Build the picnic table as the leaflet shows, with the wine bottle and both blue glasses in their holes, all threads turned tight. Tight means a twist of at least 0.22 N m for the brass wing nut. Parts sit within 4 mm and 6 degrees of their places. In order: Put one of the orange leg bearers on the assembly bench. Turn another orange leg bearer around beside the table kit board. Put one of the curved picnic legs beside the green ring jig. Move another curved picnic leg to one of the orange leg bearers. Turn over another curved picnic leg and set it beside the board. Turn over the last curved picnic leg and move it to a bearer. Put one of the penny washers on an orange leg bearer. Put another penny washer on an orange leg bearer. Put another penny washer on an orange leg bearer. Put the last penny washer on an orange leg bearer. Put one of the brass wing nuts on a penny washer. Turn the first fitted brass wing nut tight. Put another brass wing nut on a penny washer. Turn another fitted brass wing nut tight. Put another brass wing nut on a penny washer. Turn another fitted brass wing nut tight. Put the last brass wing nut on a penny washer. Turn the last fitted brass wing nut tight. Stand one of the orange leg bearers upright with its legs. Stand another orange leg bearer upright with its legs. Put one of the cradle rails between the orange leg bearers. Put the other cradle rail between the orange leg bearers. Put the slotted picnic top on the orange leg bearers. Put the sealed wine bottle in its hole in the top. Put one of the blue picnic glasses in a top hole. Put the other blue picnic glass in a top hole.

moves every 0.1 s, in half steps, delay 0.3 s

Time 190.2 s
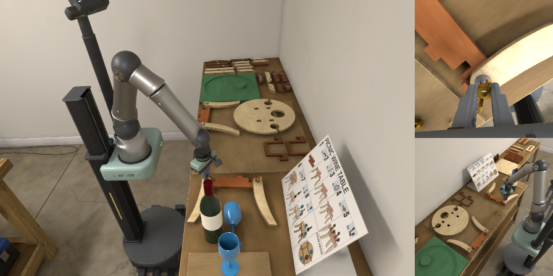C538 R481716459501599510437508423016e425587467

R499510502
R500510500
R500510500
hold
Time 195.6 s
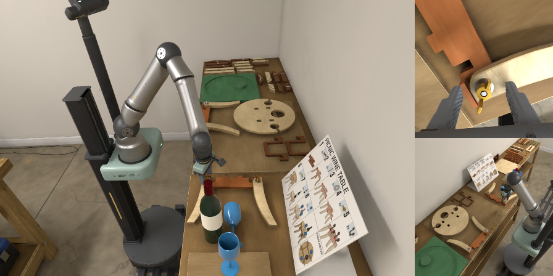C538 R482719459500599510460509409053e454597511

R502500501499390490500
R501500498499392490500
R500500500499392490500
R500500500499390490500e481488474
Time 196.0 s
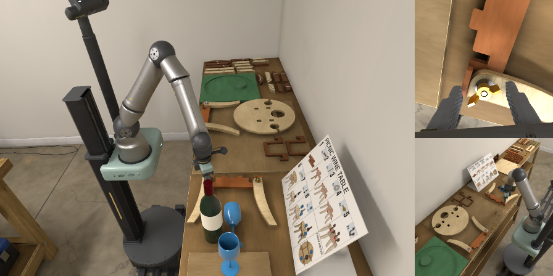C538 R481719459500600510538509408053e449593504

R500498500500390488500
R500498500500392488500
R500500500498392489500
R499500502498390489500
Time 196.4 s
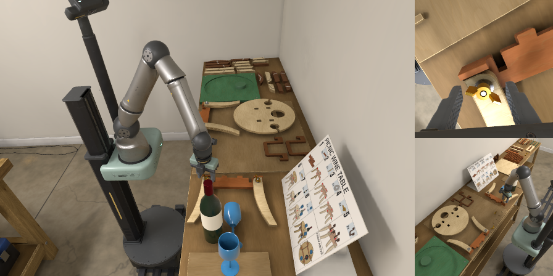C538 R482719459500600509595503468053e445590497

R500500500499392490500
R500500500499392490500
R500500500499390490500
R500500500499390490500
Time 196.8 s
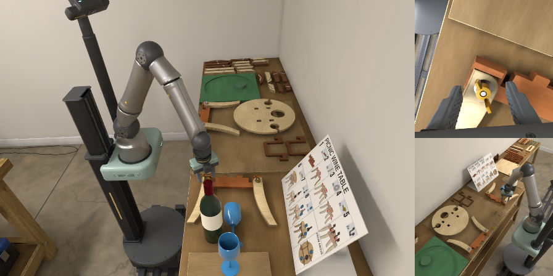C538 R482719459501600509592495539053e441588491

R500500500499392490500
R500500500499392490500
R500500500500390488500
R500500500500390488500
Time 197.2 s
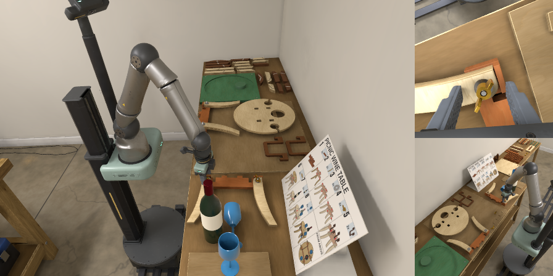C538 R482719459501600510522490597053e437587484

R500500500498392489500
R500500500498392489500
R499500502499392490500e491500480
R500500500499392490500
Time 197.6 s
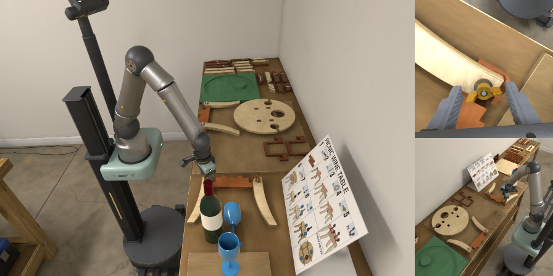C538 R482719459501599510441492581053e434587478

R500500500499390490500
R498500499499398490500
R500500500500438493500
R502500501499480497500
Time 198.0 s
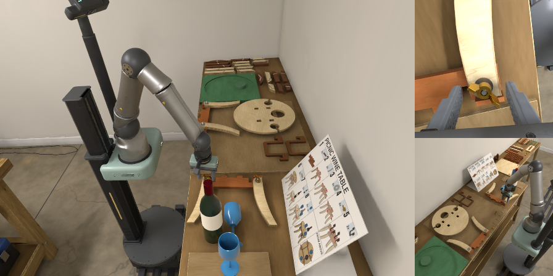C538 R482719459501599510401500511053e432587473

hold
hold
R498500499500500500460
R498500499499498497460
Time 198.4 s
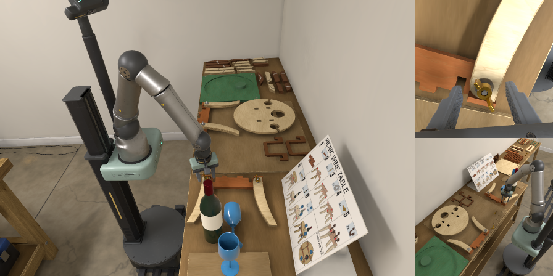C538 R482719459501599510404504472053e430588470

R498500499499498497460
R500500500500508500480
R500500500501546506500
R500500500502588508500
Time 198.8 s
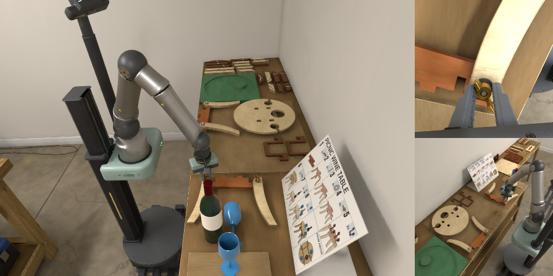C538 R481719459502599510404505471016e430588470

R500502500502606511500
R500502500502610511500
R500500500501610510500
R500502500502610511500
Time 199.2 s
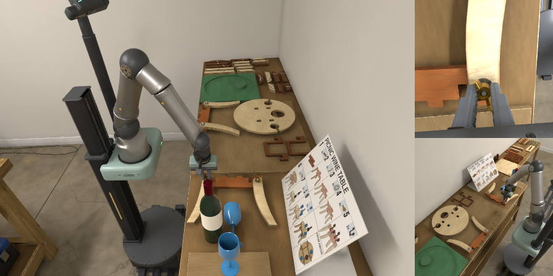C538 R481719459502599510400501506016e431587472

R500502500502610511500
R500502500502610511500
R500502500502610511500
R500502500501610510500
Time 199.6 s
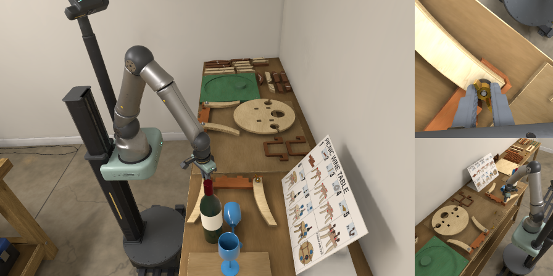C538 R481719459502599510447493584016e434587478

R500500500501608510500
R500500500502608511500
R500500500502610511500
R500500500501610510500e518506531
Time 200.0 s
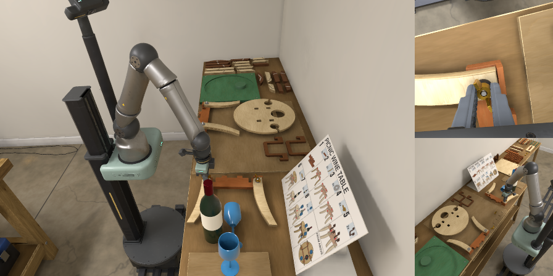C538 R481719459502600509528491596016e437587483

R500500500501610510500
R500500500503610509500
R500500500502610508500
R500502500501610510500
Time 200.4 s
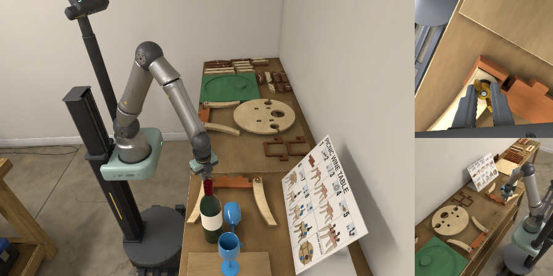C538 R481719459501600509590495543016e440588490

R500502500501610510500
R500500500501608510500
R500502500502610511500
R500502500502610511500e526518538
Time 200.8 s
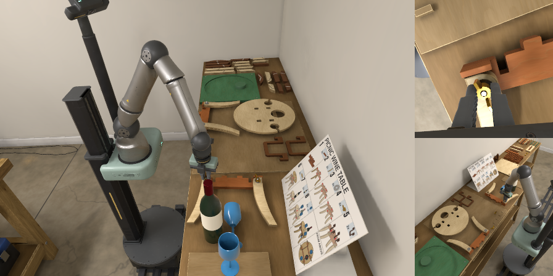C538 R481719459501600509596502471016e444589496

R500500500501610510500
R500500500501610510500
R500502500501608510500
R500500500501602510500
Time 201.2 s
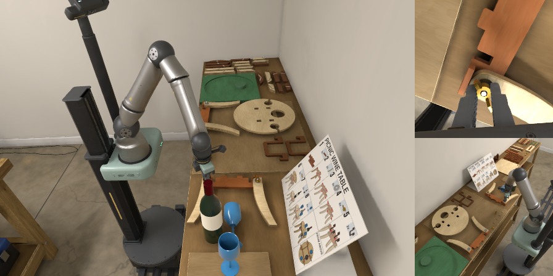C538 R481719459501600510532509406016e449592503

R500500500501562506500
R500500500501522503500
hold
hold
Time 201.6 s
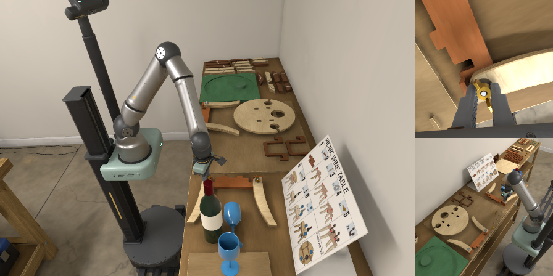C538 R481719459501600510457509410016e454597511

R500500500500498500537
hold
hold
hold
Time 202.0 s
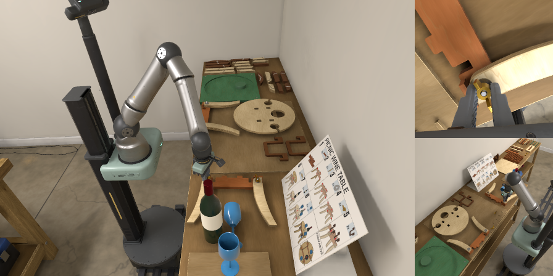C538 R481719459501600510453509412018e454597512

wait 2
R500500500500492500500
R500500500500454496500
R500500500499412490500
R499500497498394489500
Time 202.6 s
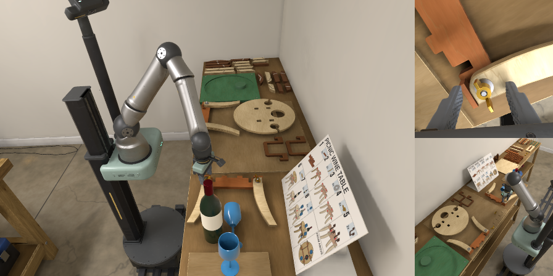C538 R481719459501600510454509412053e454597512

R500500500498390489500
R502500501499390490500
R500500500499390490500
R500500500499390490500
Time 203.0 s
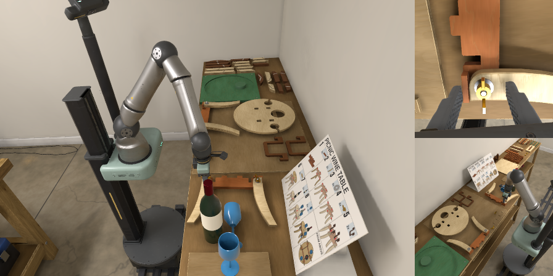C538 R481719459501600509508509401053e451594506

R500500500499390490500
R500500500498390489500
R500500500498390489500
R500500500499390490500
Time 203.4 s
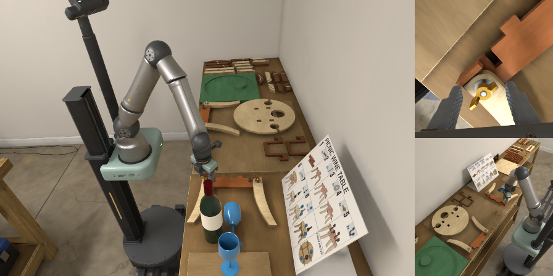C538 R481719459501600509573506432053e446591498

R500500500499390490500
R500500500499390490500
R500500500499390490500
R500500500499390490500
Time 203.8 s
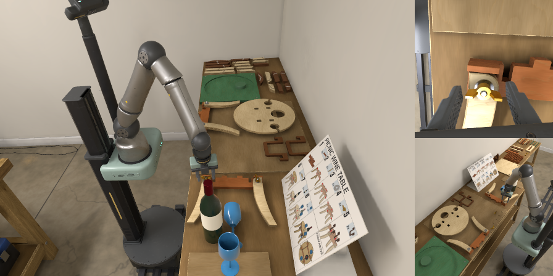C538 R481719459501600509598497521053e442589492

R500500500499390490500
R500500500499390490500e489498481
R500500500499390490500
R500500500499390487500
